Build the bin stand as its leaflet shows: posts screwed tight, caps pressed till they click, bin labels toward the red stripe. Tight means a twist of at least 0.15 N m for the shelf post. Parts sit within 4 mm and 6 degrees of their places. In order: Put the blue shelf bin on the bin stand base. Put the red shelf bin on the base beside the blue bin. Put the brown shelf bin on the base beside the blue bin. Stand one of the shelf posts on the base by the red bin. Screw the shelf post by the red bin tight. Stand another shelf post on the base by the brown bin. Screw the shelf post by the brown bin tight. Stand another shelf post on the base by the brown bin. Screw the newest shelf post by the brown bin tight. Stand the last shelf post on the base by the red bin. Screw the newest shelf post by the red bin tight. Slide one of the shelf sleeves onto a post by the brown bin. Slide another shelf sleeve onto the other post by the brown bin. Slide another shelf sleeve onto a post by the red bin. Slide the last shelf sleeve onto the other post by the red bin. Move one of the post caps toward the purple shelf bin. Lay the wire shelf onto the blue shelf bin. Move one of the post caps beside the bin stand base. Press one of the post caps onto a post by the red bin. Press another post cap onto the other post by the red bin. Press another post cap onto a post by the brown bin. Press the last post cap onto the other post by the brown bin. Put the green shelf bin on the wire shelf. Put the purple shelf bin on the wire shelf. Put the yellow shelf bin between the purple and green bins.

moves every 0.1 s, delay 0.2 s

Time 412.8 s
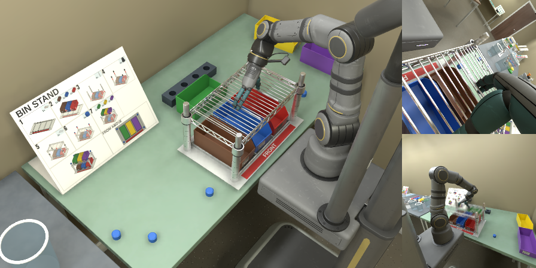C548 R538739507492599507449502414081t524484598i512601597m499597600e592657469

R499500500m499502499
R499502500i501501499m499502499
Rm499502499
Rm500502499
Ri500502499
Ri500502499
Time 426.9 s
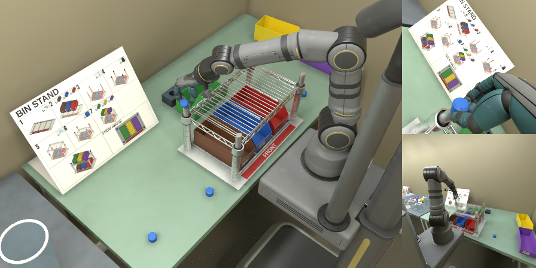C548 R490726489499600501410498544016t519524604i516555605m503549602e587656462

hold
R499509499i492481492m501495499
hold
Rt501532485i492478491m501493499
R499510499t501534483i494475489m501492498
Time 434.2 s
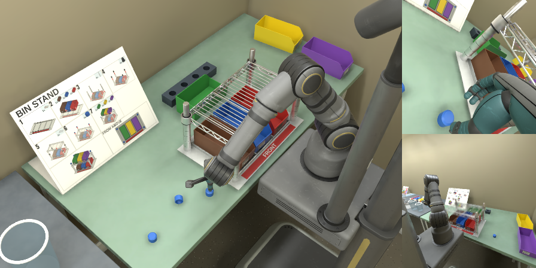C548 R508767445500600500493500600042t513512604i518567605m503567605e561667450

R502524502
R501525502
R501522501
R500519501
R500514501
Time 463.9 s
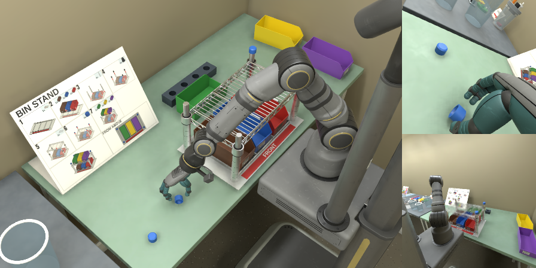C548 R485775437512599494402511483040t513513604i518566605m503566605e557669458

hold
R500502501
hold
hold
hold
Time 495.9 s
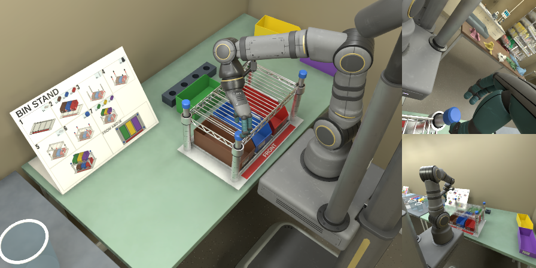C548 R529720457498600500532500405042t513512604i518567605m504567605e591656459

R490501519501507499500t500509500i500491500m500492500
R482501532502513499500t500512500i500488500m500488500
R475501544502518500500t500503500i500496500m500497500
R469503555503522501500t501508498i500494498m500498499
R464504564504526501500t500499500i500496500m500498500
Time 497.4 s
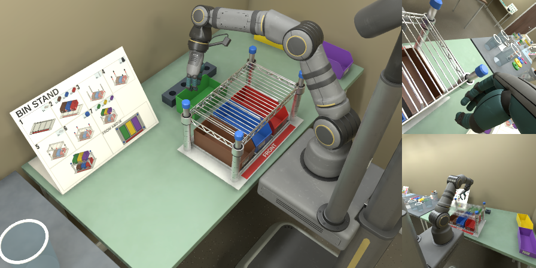C548 R497731514506599511455512412014t513526604i518553605m504553605e569670490

R482550531502513499500
R488547520502509500500
R493540511
R497532505
R499520502
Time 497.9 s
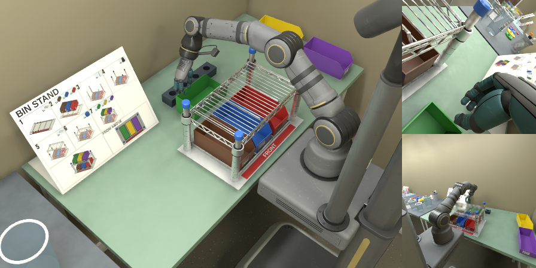C548 R488750528510599512438516423016t513525605i518553605m504553605e559685499

hold
hold
hold
R500500500
hold
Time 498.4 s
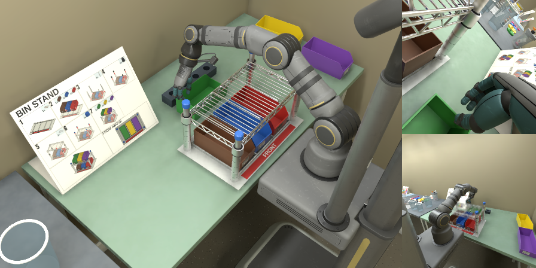C548 R488757529510599513437516424016t513525605i518553605m504553605e558688500

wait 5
R501508500
R501517500500501500500
R501524500
R500525500
R500523500
R500520500
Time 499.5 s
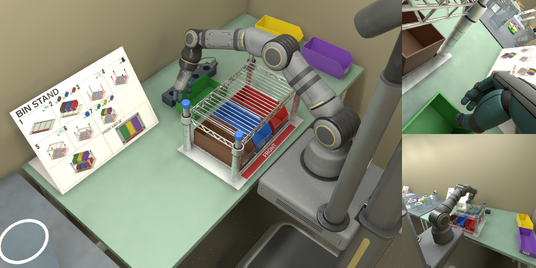C548 R488762529510599512436516425016t513525605i518553605m504553605e558689501

R500515500
R501511500
hold
hold
hold
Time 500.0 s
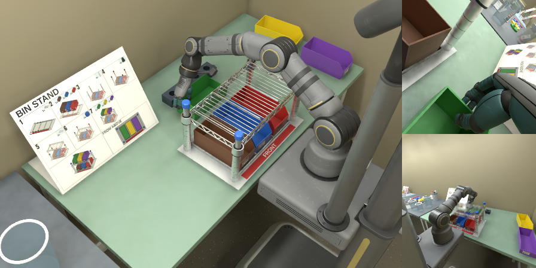C548 R488768529510599512436516425016t513525605i518553605m504553605e557691502

hold
Rt500503500i500497500m500498500
Rt500505500i500495500m500496500
Rt500505500i500495500m500496500
Rt500505500i500494500m500496500
Rt500505500i500494500m500496500
Rt500505500i500494500m500496500
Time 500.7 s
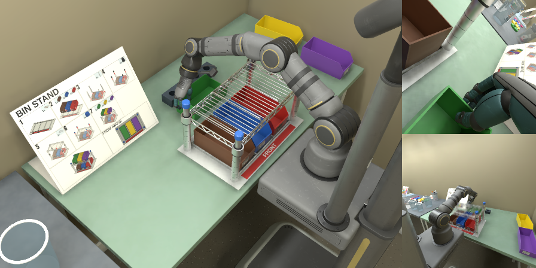C548 R488769529510599512436516425009t513529605i518549606m504550605e557692502

Rt500505500i500495499m500495500
Rt500500499i500498499m500495500
Rt501508497i499493497m500499499
Rt502523489i498484493m500495496
Rt505535480i498477488m500492494
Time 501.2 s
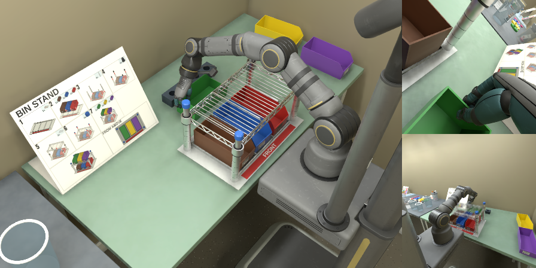C548 R488769529510599512436516425000t513532605i518544606m504545606e557692502

Rt505536478i497475486m501490494
R500499500
R500493500
R500485500
R500472500
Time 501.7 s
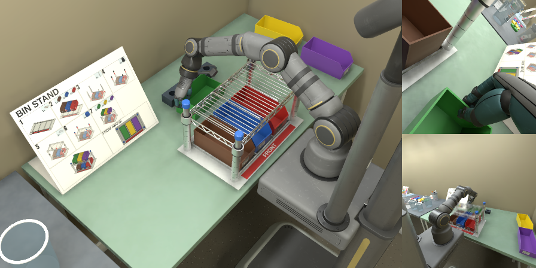C548 R488769529510599512436516425000t513534604i518542605m506544604e557692502

R501461500
R501447500
R501436500t507536477m497490494
R501428499500502500500
R502426497500505500500
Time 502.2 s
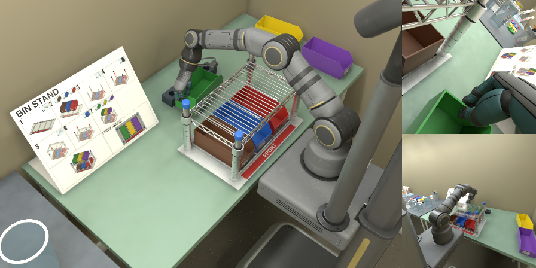C548 R488759529510599512436516425000t512534604i518542605m507544604e558688500

R504425494500510500500
R506426491500515500500
R508433489500520500500
R509441487500523500500
R509453486500525500500
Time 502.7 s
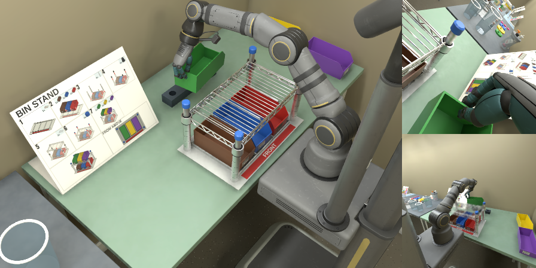C548 R488731527510599512430516431000t512534604i518542605m507544604e562679495

R509462485500526499500t508536477i497478487m497488494
R510470485500526499500
R510476485500526499500
R510480485500526500500t509536477m500490495
R509484485500526500500
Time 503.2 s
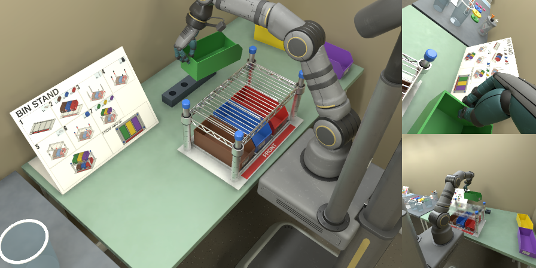C548 R492712522514599508411516457000t512534604i518542605m504544604e570668486

R509487485500526500500
R509490486500526500500
R509492486500526500500
R509494486500526500500
R509495485500526500500
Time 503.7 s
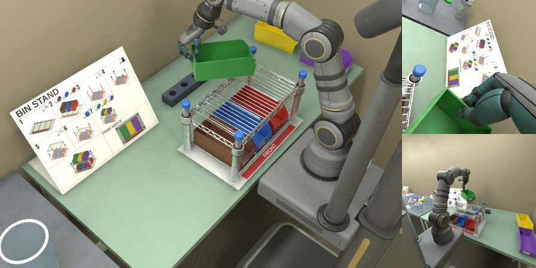C548 R495706515516599502402516490000t513534604i518542605m503544604e578661476

R510497486500526500500
R510498485500526500500
R510499486500526499500
R509499486500526499500
R509499487500525500500
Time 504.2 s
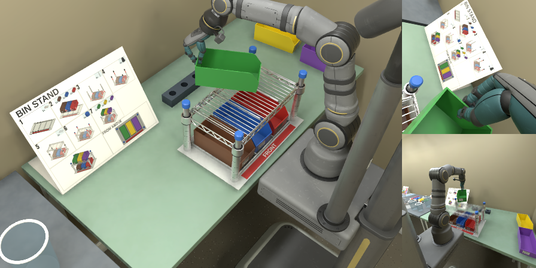C548 R499704509515599497404515525000t513534604i518542605m503544604e585657467

R508499488500522500500
R507499490500519500500
R505500492500515500500
R504500494500512500500
hold
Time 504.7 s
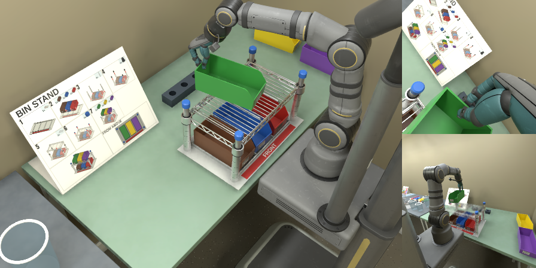C548 R502704504513599492417515554000t513534604i518542605m503544604e590656462

hold
R501499500
hold
hold
R499503501498503500500
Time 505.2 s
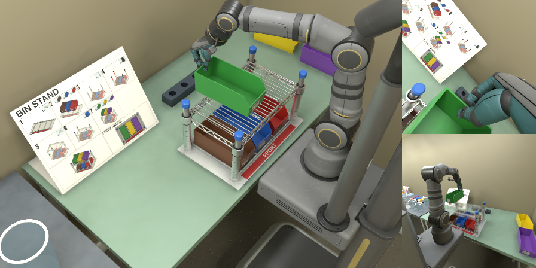C548 R503704502512599491423515562000t513534604i518542605m503544604e591656461

R499508502497506501500
R499520502497506501500
R499532502498505501500
R500540501
R500542501
R501538500
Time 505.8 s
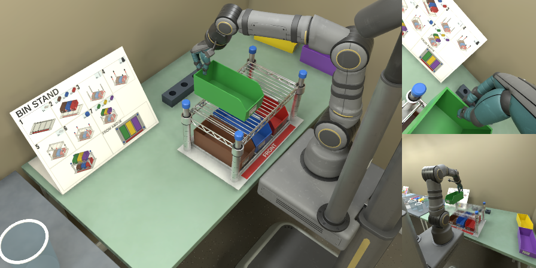C548 R503709502511599488426516566000t513534604i518542605m503544604e591656462

R501532500
R501524500
R500516501
R500509501
hold
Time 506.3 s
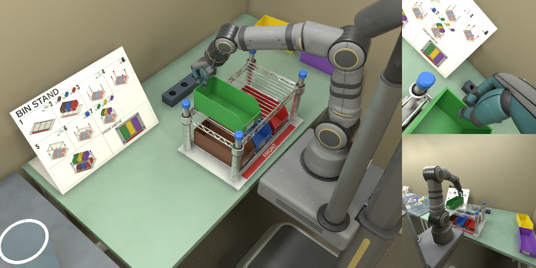C548 R503723502510599488427516567000t513534604i518542605m503544604e589656462

hold
hold
hold
R500501501t503520491i498488494m501496498
Rt499500500i500499500m500499500
Rt500499500i500501500m500501500
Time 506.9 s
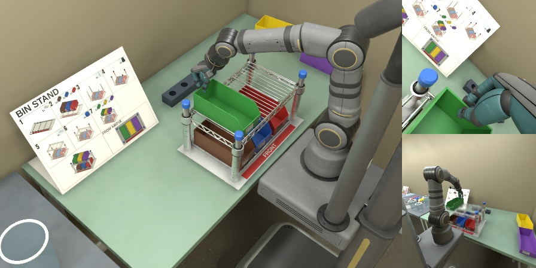C548 R503726502510599488427516567000t513534604i518542605m503544604e589656463

R500500501t499499500i497502500m499502500
R501499501t500499499i498503499m500503499
R501497501t500499499i499507501m500503500
R501489501t500493499i500512499m500508500
R500481501i499511499m500507501
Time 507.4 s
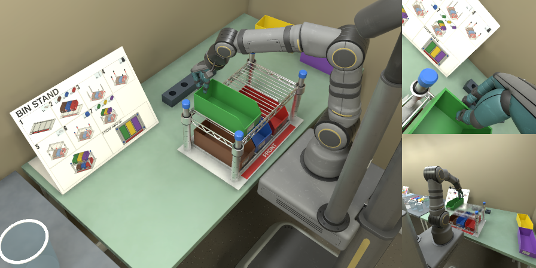C548 R503726502510599487427516567002t513530605i519544606m503546604e589656463

R500471501t500495500i499506499
R500466501
R500466501t500500501
R500472501i500499500
R500481501t500501500
